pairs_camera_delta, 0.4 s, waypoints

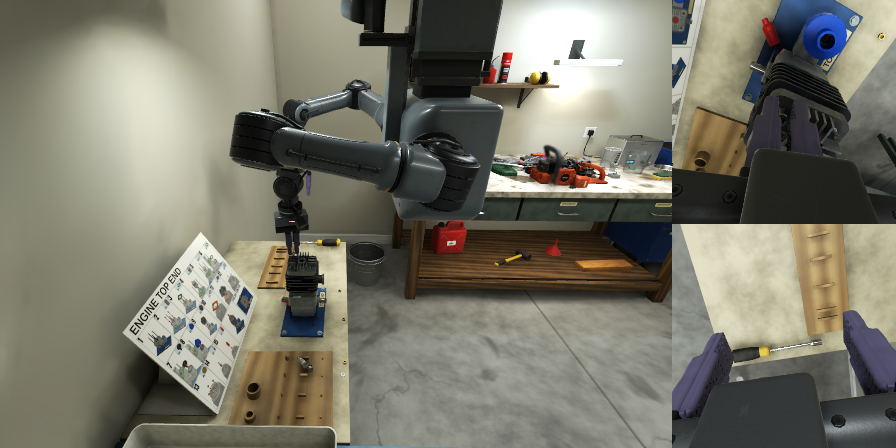R -155 -120 1247, 0 98 22, -100 -1 2, 94. L -131 76 1022, 0 89 47, 97 -11 22, 11. Base. Camera 772, 0 -89 -46

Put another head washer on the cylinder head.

L: position x=+0 y=+0 z=+0 grip=+15
